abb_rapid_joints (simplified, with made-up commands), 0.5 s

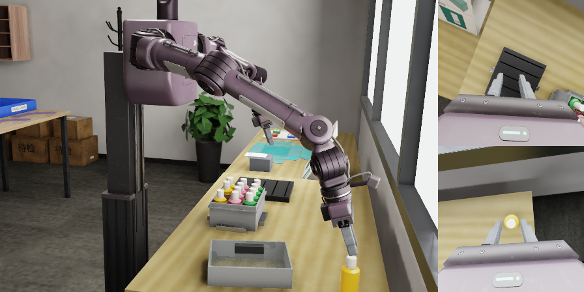R joints 82 35 -128 35 -36 23 -68, 681 -455 148, 33 0 -94, -2 -100 0, 42. L joints 98 93 -122 130 -57 -31 -42, 369 363 208, 32 10 -94, 33 -95 1, 35. Torso joints 929. Base. Camera 621 -1544 624, -23 95 -23, 97 24 2
T_ROB_R: MoveAbsJ [82.4,34.9,-127.8,35.4,-36.2,23.2,-68.5], v10, fine, tool0;
T_ROB_R: g_MoveTo 41.7;
T_ROB_L: MoveAbsJ [98.1,93.0,-122.4,130.0,-56.9,-31.0,-42.1], v10, fine, tool0;
T_ROB_L: g_MoveTo 34.7;
Set_torso [929.4];
Set_base [0.0,0.0,0.0];

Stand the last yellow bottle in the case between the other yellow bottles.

T_ROB_R: MoveAbsJ [81.7,34.6,-127.7,34.2,-35.1,23.9,-68.7], v10, fine, tool0;
Set_base [-0.1,-0.1,0.0];
